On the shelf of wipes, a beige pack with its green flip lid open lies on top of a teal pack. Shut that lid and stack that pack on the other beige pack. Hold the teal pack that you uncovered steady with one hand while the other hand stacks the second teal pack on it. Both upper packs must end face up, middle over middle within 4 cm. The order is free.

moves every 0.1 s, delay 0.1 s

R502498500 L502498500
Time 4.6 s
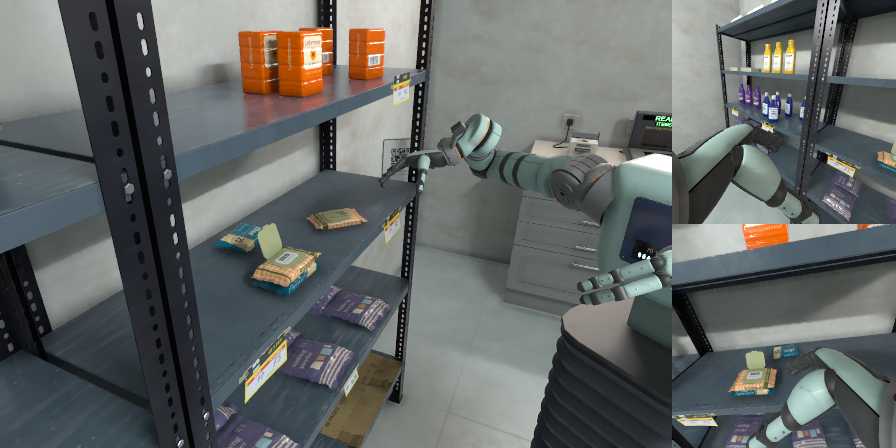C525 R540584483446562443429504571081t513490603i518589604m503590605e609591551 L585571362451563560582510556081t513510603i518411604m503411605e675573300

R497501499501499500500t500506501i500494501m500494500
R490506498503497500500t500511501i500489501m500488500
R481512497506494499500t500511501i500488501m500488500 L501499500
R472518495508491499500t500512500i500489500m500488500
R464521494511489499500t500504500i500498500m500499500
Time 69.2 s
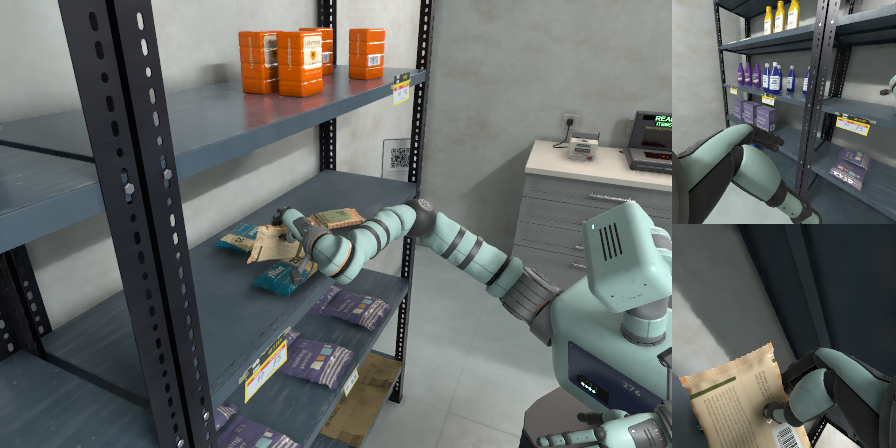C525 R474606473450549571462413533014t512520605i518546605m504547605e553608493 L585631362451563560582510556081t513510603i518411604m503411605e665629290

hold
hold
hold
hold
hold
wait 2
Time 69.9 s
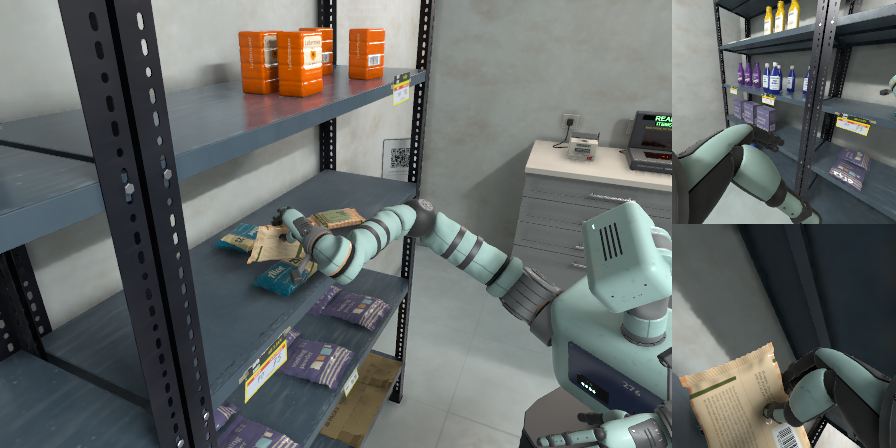C525 R474606473450549571462413533013t512520605i518546605m503546605e553608493 L585631362451563560582510556081t513510603i518411604m503411605e665629290

hold
hold
hold
hold
R501499502
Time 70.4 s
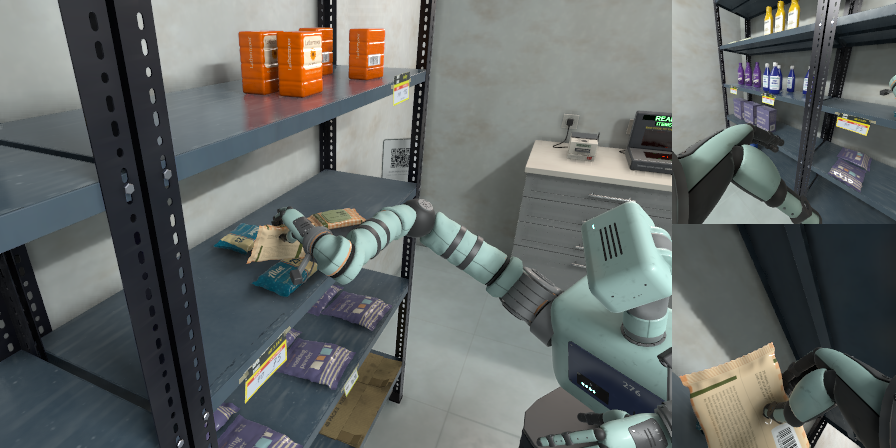C525 R474606473450549571462413533013t512520605i518546605m503546605e553608493 L585631362451563560582510556081t513510603i518411604m503411605e665629290

hold
hold
hold
hold
hold
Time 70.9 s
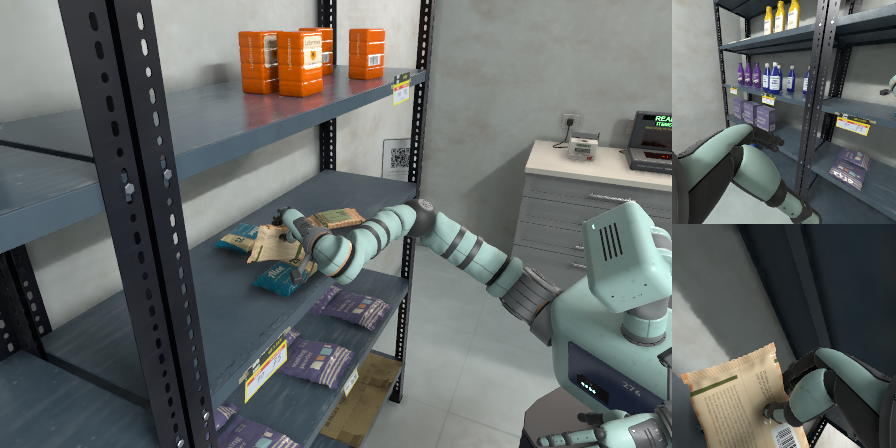C525 R474606473450549571462413533013t512520605i518546605m503546605e553608493 L585631362451563560582510556081t513510603i518411604m503411605e665629290

hold
hold
Rt501512497
Rt501513497
hold
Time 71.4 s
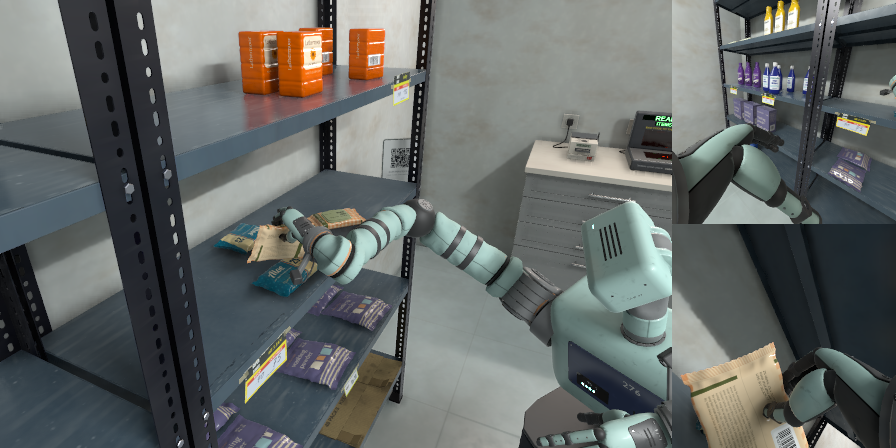C525 R474606473450549571462413533013t513520605i518546605m503546606e553608493 L585631362451563560582510556081t513510603i518411604m503411605e665629290

Rt501514497
hold
hold
hold
Rm500497498
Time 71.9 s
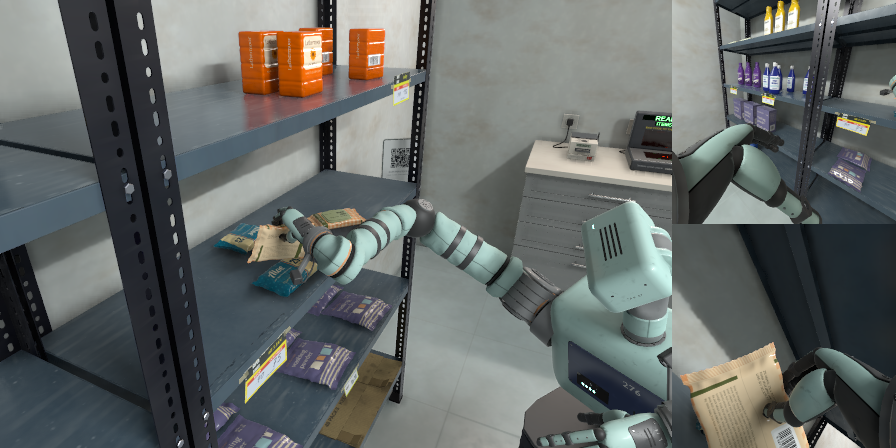C525 R474606473450549571462413533013t513520605i518546605m503546606e553608493 L585631362451563560582510556081t513510603i518411604m503411605e665629290

hold
hold
hold
hold
hold
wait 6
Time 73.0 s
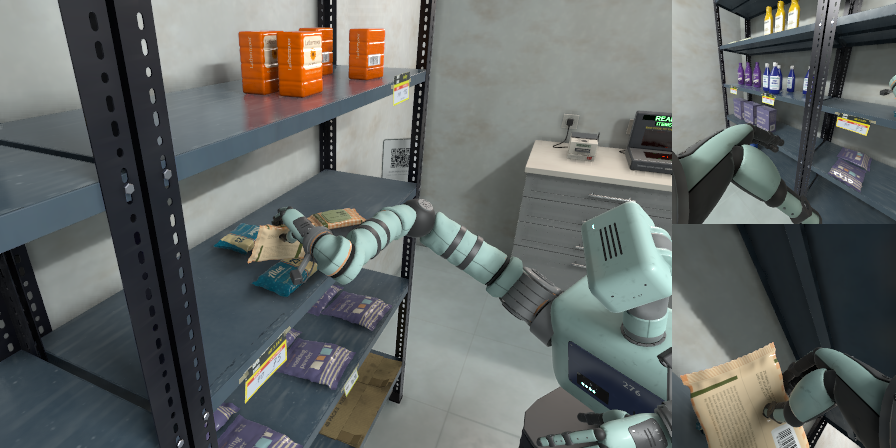C525 R474606473450549571462413533013t513520605i518546605m503546605e553608493 L585631362451563560582510556081t513510603i518411604m503411605e665629290

hold
hold
hold
hold
hold
Rt501513497m500497499
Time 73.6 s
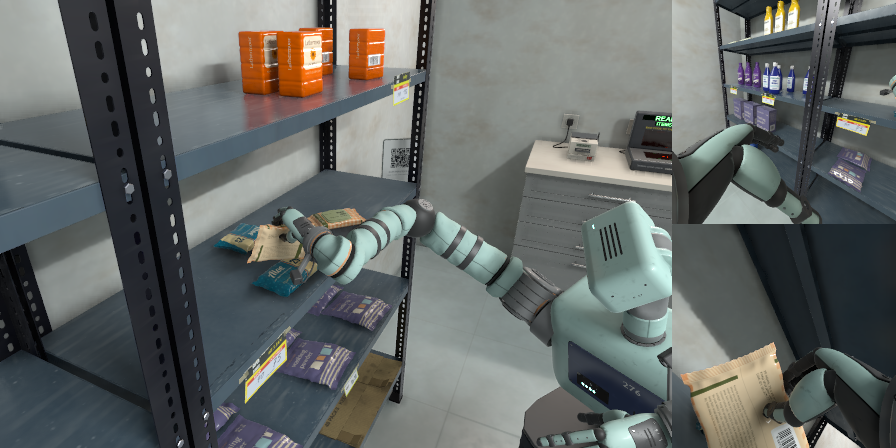C525 R474606473450549571462413533013t513520605i518546605m503546605e553608493 L585631362451563560582510556081t513510603i518411604m503411605e665629290

hold
Rt501512497i499495498
hold
hold
hold
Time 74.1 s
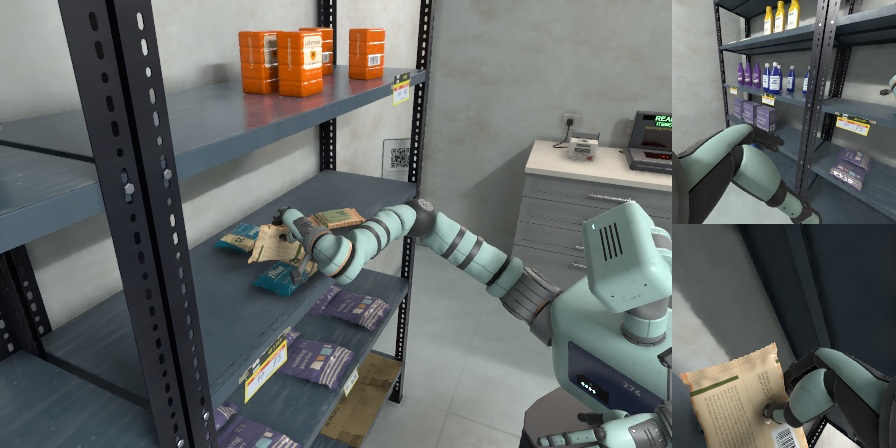C525 R474606473450549571462413533013t513520605i518546605m503546605e553608493 L585631362451563560582510556081t513510603i518411604m503411605e665629290

hold
R502498506499500499500
R503497510497499498500
R505496514495499497500
R507495519494499496500
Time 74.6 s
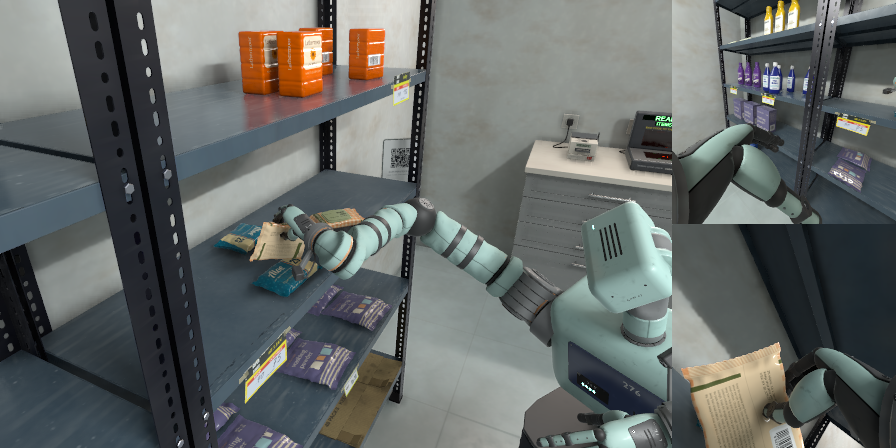C525 R475605475450552569460415535014t513520605i517547605m503546605e554608494 L585631362451563560582510556081t513510603i518411604m503411605e665629290

R509494526493500495500t500512498
R510494532493500495500
R512495538494501497500
R514498543495502498500
R514500545497503499500
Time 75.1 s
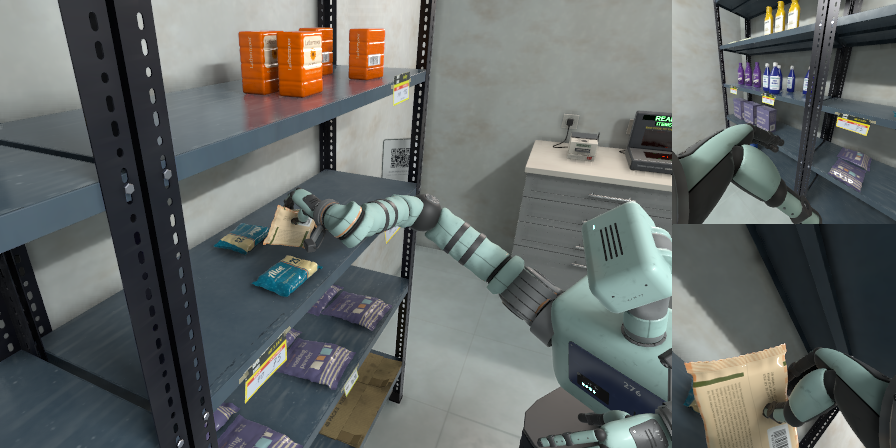C525 R480603490455564562454423545013t513520605i518546605m503546605e559610505 L585631362451563560582510556081t513510603i518411604m503411605e665629290

R514500545498504500500
R514500545498504500500
R514500545498504500500
R515501546498504500500
R515501546498504499500
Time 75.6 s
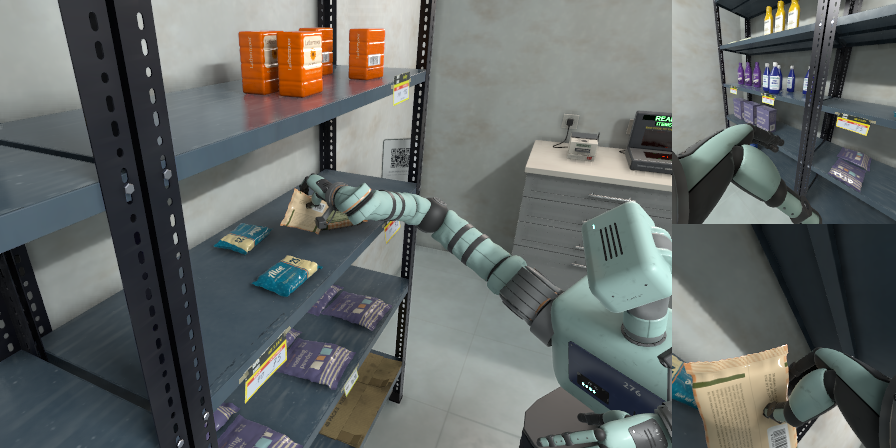C525 R487603513459567562457426551013t512521605i518546605m503546606e568617519 L585631362451563560582510556081t513510603i518411604m503411605e665629290

R515500545498504499500
R515500545498504500500
R515500545498504500500
R514500545498504500500
R514500544499504500500
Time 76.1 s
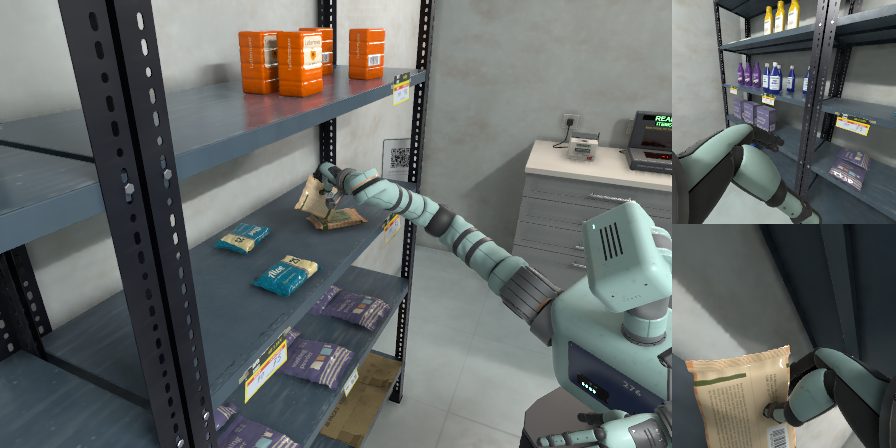C525 R494603536463570561459428557013t512521605i518546605m503546606e576625528 L585631362451563560582510556081t513510603i518411604m503411605e665629290

R515500543499504500500
R513501539498503500500
R510501533499502500500t503514497
R506501526500502500500
R504501518t504514497
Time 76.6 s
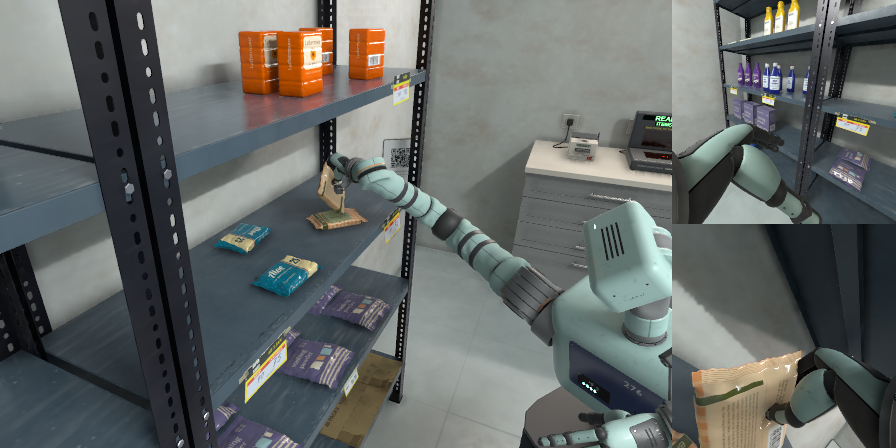C525 R500603554466572561462430561013t509520605i517545605m503547606e582631533 L585631362451563560582510556081t513510603i518411604m503411605e665629290

R502500510500501501500
R501500505
hold
hold
hold
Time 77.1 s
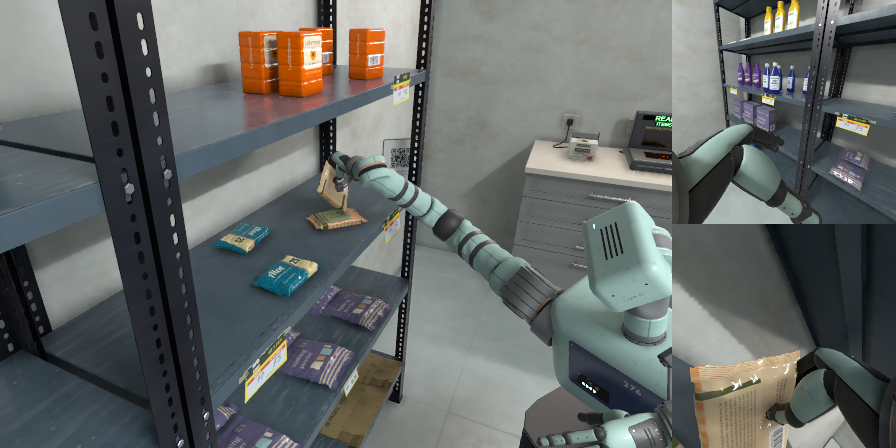C525 R501603558467572561463431562013t509521605i517545605m503547606e583631534 L585631362451563560582510556081t513510603i518411604m503411605e665629290

hold
hold
hold
hold
hold
